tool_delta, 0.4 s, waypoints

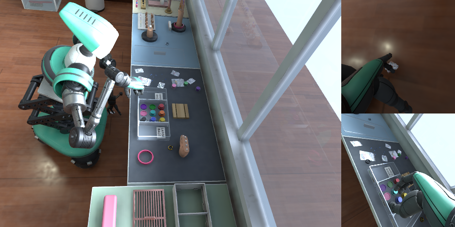R -59 896 813, 0 100 0, 79 0 61, 30, tips 16 24 124, 23 69 125, 6 70 125, -10 40 66, -21 39 60. L -237 1765 1354, 45 85 -28, 60 -52 -61, 96, tips 15 12 123, 26 -142 99, 4 -98 126, -17 -145 98, -31 -95 107. Base. Camera 1827, 11 78 62, 99 -14 0

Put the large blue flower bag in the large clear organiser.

R501500501500500500501t500499500i500501500m501500500r500500500l501500500 L499496507501501500500t500500500i500497496m500500500r500500500l500500500 B500500500
